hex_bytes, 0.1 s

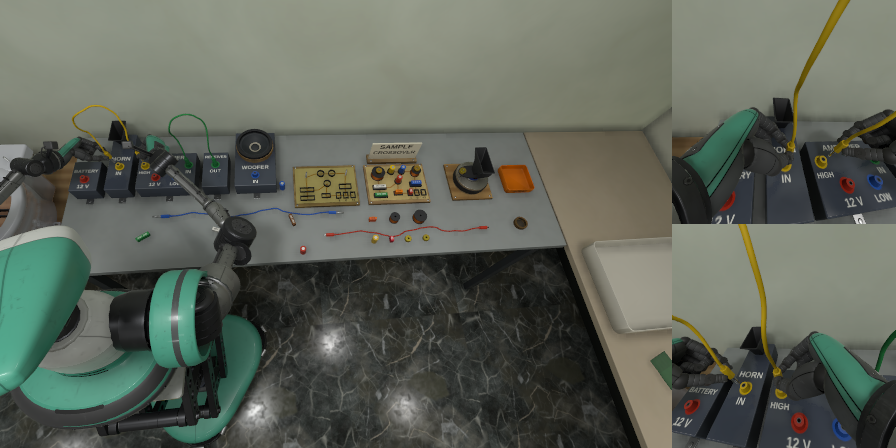R -562 1058 731, -70 71 7, 6 -4 100, 0, tips 15 36 124, 16 56 125, 7 45 63, -10 43 56, -22 42 51. L -676 1063 717, 69 70 19, 27 0 -96, 0, tips 15 -38 124, 16 -58 125, 7 -44 63, -10 -43 56, -22 -42 51. Base. Camera 2003, 9 90 42, 99 -10 0

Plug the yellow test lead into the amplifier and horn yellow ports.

800800800800800800FFF8007B88187F48488238008008008008008008008008008067FF8018018027ECFFF800800800800800800800800800800800800800800800800800800
